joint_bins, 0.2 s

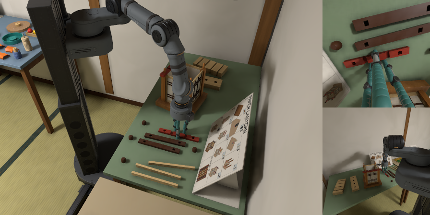R joints -4 65 90 71 -5 22 26, 414 -335 16, 0 0 -100, -100 5 0, 35. Torso joints 915. Base. Camera 115 -1142 999, 18 70 -69, 97 -24 0

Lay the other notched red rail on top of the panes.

123 134 115 140 128 129 126 3 128 128 128 128
